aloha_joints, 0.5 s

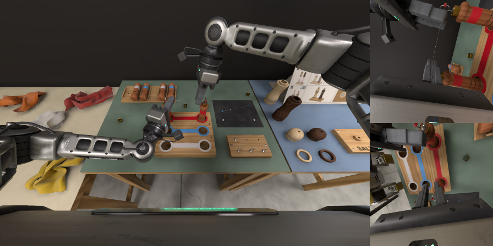R joints 87 24 -90 84 103 -86 -31, 451 -50 158, -21 18 -96, 98 2 -21, 16. L joints 51 40 -102 120 -55 -70 14, 448 50 157, 93 -35 8, 9 1 -100, 0. Torso joints 475. Base. Head 0 55. Camera 112 0 487, 57 0 -82, 0 -100 0
[0.894, 0.698, -1.776, 2.094, -0.966, -1.230, 0.246, 0.00, 1.526, 0.422, -1.569, 1.458, 1.805, -1.500, -0.544, 0.15, 0.475, 0.000, 0.000, 0.000, 0.001, 0.959]

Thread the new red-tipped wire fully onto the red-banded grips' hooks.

[0.895, 0.698, -1.775, 2.095, -0.964, -1.229, 0.245, 0.00, 1.562, 0.648, -1.743, 2.128, 0.899, -1.153, -0.041, 0.15, 0.474, 0.000, 0.000, 0.000, 0.000, 0.958]
